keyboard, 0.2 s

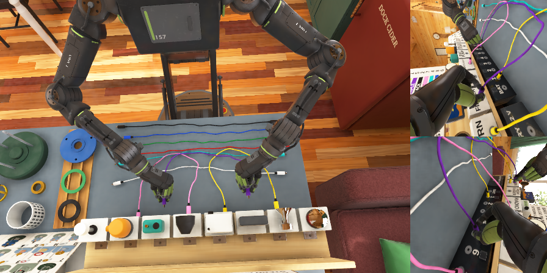R -187 927 132, 0 70 -72, 100 3 3, 2, tips 13 34 124, 16 57 126, 7 45 63, -10 43 56, -22 42 51. L 99 824 146, 4 70 -71, 100 -1 5, 2, tips 14 -35 124, 16 -59 125, 7 -45 63, -10 -43 56, -22 -42 51. Base. Camera 988, -4 93 37, 100 4 0

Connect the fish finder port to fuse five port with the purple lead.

R> f11 s16 q1 l1 x2 L> d1 f6 s16 e1 x2 index 0 -1 0 middle 0 0 2 ring 0 1 1 little 1 0 1
